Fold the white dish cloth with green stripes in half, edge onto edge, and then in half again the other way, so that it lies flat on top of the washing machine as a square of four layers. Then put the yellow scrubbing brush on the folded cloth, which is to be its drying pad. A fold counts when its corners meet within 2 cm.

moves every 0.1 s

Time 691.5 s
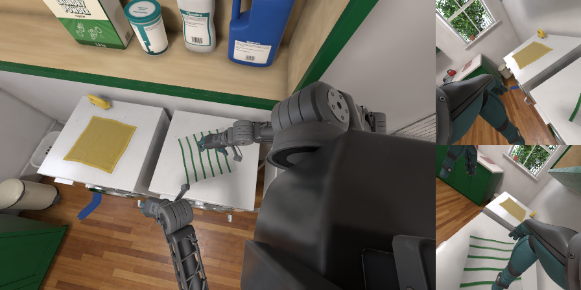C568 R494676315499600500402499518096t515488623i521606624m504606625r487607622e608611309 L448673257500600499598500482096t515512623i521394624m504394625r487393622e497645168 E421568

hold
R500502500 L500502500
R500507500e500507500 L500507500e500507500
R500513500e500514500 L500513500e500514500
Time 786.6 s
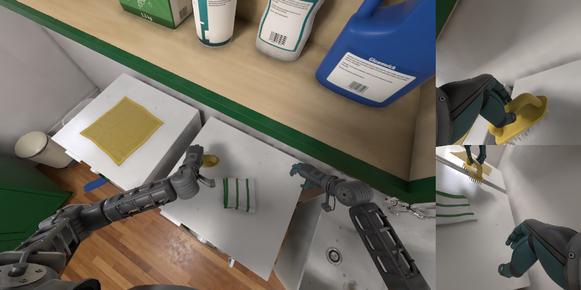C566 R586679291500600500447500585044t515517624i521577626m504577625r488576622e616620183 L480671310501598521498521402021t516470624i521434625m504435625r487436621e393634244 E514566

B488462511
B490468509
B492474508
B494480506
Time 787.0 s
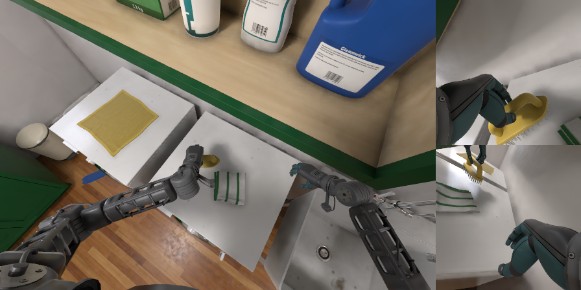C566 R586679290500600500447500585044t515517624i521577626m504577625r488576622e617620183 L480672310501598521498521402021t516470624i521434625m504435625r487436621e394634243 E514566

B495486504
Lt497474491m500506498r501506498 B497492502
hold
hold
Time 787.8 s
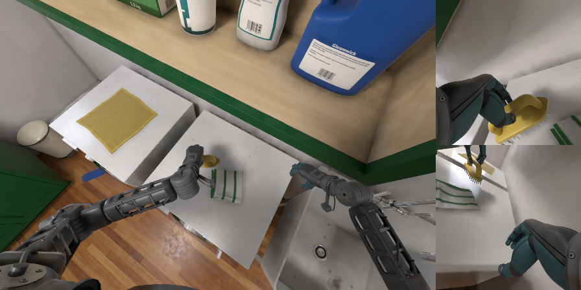C566 R586679291500600500447500585044t515517624i521577626m504577625r488576622e616620183 L480671310501598521498521402021t514471625i521435625m504435625r488436621e393634244 E514566

Li499511497
Lt500476492r500505498
hold
Lt500477492m500504498
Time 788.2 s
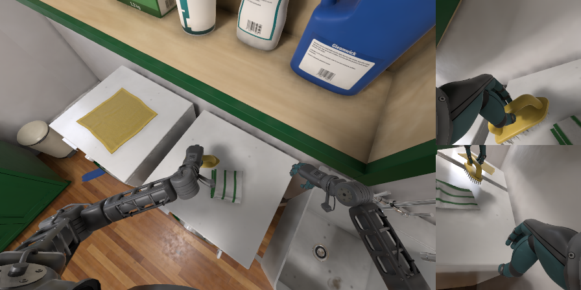C566 R586679291500600500447500585044t515517624i521577626m504577625r488576622e616620183 L480671310501598521498521402021t514471625i521435625m505435625r487435621e393634244 E514566

L501500499t500478493
L510500491499496500500t500479493
L520500481499491500500
L531501473498488500500t500478493
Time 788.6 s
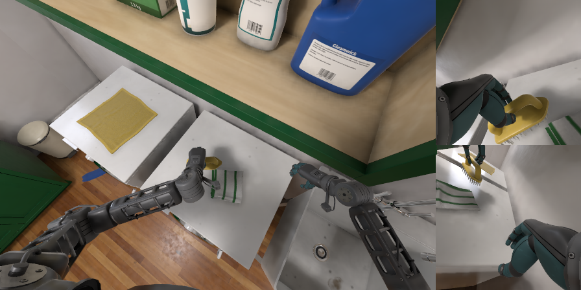C566 R586679291500600500447500585044t515517624i521577626m504577625r488576622e616620183 L484671307500598520504520402021t514471625i521435625m504435625r487436621e399638242 E514566

L535502469498486500500
L537502467498485500500e553519488
L537502466498485500500t501477492e553515488
L533505470498487500500e546510487
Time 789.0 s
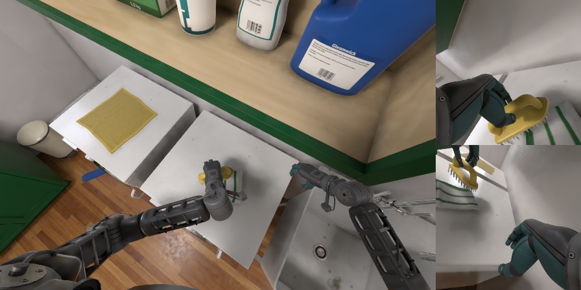C566 R586679291500600500447500585044t515517624i521577626m504577625r488576622e616620183 L499673293496599517525517405021t514471625i521435625m504435625r487436621e420646237 E514566

L528509474498490500500e536506487
L520512481
L513513488
L506509494500500500500
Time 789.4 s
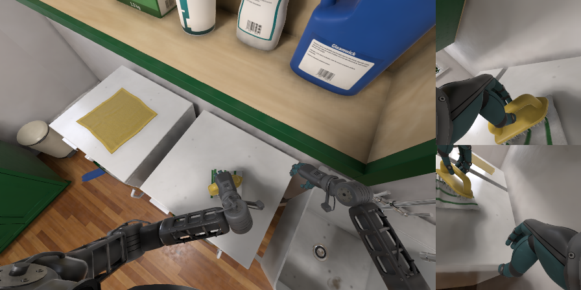C566 R586679291500600500447500585044t515517624i521577626m504577625r488576622e616620183 L508677285495599515533516407021t515471625i521435625m504435625r487436621e431648233 E514566

hold
hold
hold
L500501500
L500503500
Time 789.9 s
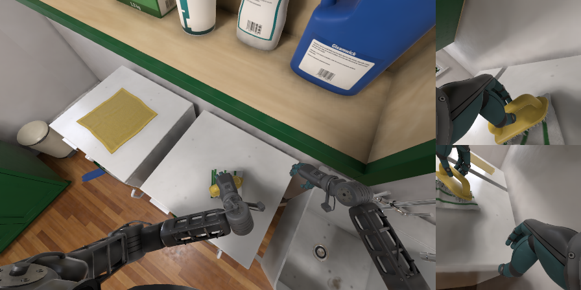C566 R586679291500600500447500585044t515517624i521577626m504577625r488576622e616620183 L508678284495599515533516407021t515471625i521435625m504435625r487436621e432648233 E514566

L500505500
L500505501
L500505501
L499506500
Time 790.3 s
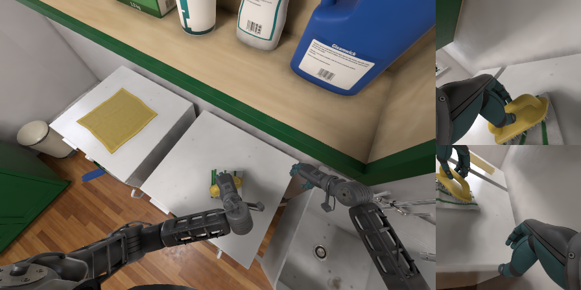C566 R586679291500600500447500585044t515517624i521577626m504577625r488576622e616620183 L508681284495599515533516407021t515471625i521435625m504435625r487436621e431648232 E514566

L499506500
L500505500t502477492i500512496
L501505500
L500506500
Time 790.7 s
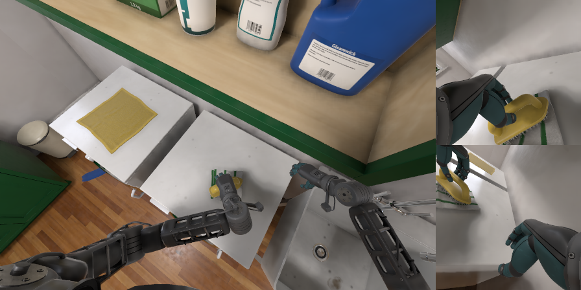C566 R586679291500600500447500585044t515517624i521577626m504577625r488576622e616620183 L508683284495599515533516407021t515471625i521435625m504435625r487436621e431648232 E514566

L500506500t501476492i499513496
L499506500t501475491m500505499
L500499500i499514496
hold
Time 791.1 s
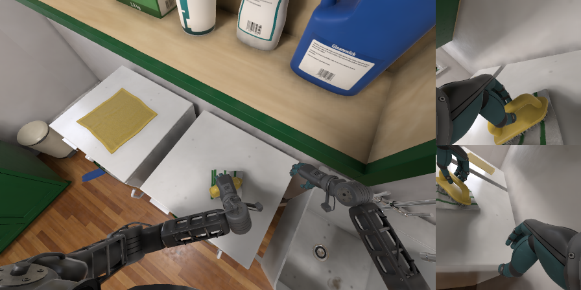C566 R586679291500600500447500585044t515517624i521577626m504577625r488576622e616620183 L508684284495599515533516407021t516471624i521435625m504435625r487436621e431648231 E514566

hold
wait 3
L500501499t501477492i500513495r501504499
Lt500490497i500506498m500502499r500502499
Lt500501500i500499500m500499500r500499500
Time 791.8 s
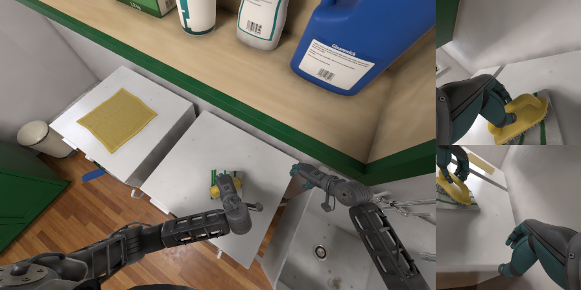C566 R586679291500600500447500585044t515517624i521577626m504577625r488576622e616620183 L508684284495599515533516407022t516471624i521434625m504435625r487436621e431648231 E514566

L500500500t500503500i500497500m500497500r500497500
Lt500504500i500495500m500495500r500495500
Lt499513500i500488500m500488500r500487501
L500500500500499500500t499513500i500488500m500488500r500487501
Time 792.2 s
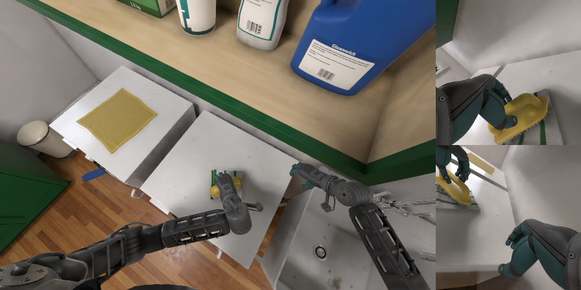C566 R586679291500600500447500585044t515517624i521577626m504577625r488576622e616620183 L508684284495599515533516407039t515480625i521425625m504426625r487427621e431648231 E514566

Li500492500
L500500500t500504500
hold
hold
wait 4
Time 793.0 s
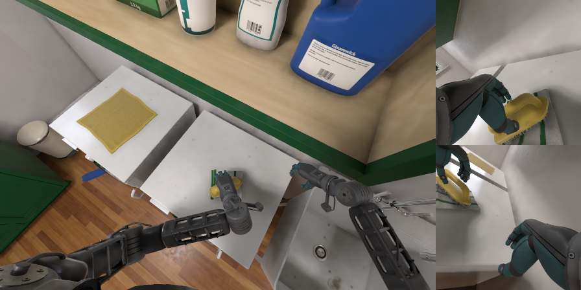C566 R586679291500600500447500585044t515517624i521577626m504577625r488576622e616620183 L508684284494599515534516407051t515486625i521420625m504420625r487420622e431648231 E514566

L500492500
L500482500
L495471504500502500500
L488465508500505500500
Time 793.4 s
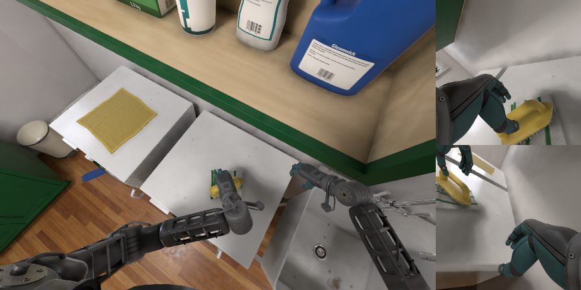C566 R586679291500600500447500585044t515517624i521577626m504577625r488576622e616620183 L507675285495599515532516407051t515486625i521420625m504420625r487420622e431648232 E514566

L474472516501510500500e467495515
L461485524502515500500
L452494529502518501500
L451497529502519501500
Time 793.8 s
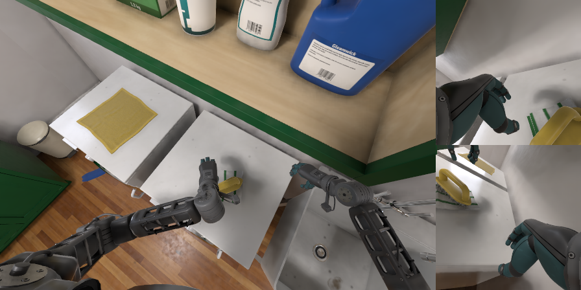C566 R586679291500600501447500585044t515517624i521577626m504577625r488576622e616620183 L491669295498598518510518402051t515486625i521420625m504420625r487420622e411644238 E514566

L454497528502519500500e429467512
L456497527502517500500e434460512
L462497522502514500500e447461509
L472498517501511500500
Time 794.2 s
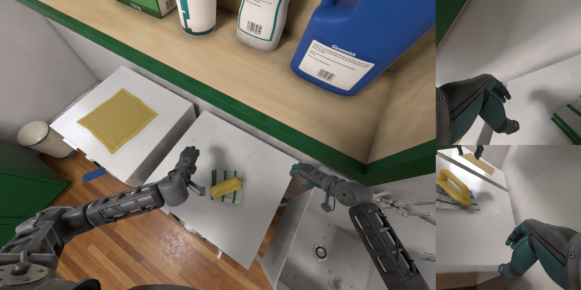C566 R586680291500600501447500585044t515517624i521577626m504577625r488576622e616620183 L474668305502598520487520403051t515486625i521420625m504420625r487420622e385629242 E514566

L484499510500507499500
hold
L499500500500500500500
hold
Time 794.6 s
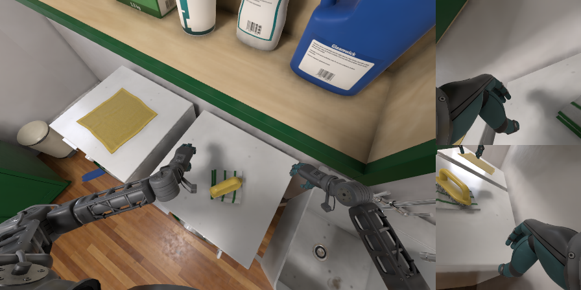C566 R586680291500600500447500585044t515517624i521577626m504577625r488576622e616620183 L471668307504598520483520404051t515486625i521420625m504420625r487420622e378624243 E514566

hold
hold
hold
hold
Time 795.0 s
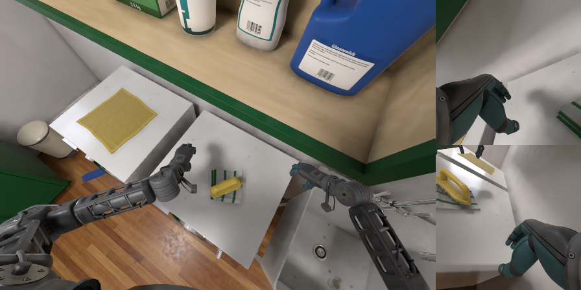C566 R586680291500600500447500585044t515517624i521577626m504577625r488576622e616620183 L471668307503598520483520404051t515486625i521420625m504420625r487420622e379624243 E514566

hold
hold
hold
hold
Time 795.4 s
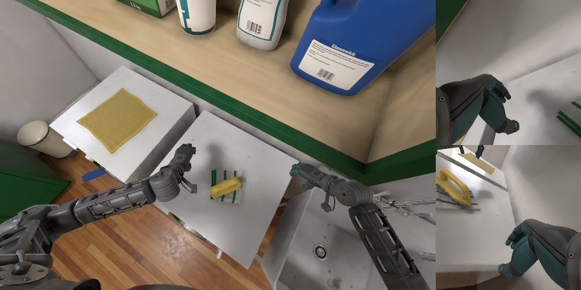C566 R586680291500600500447500585044t515517624i521577626m504577625r488576622e616620183 L471668307503598520483520404051t515486625i521420625m504420625r487420622e379624243 E514566

done
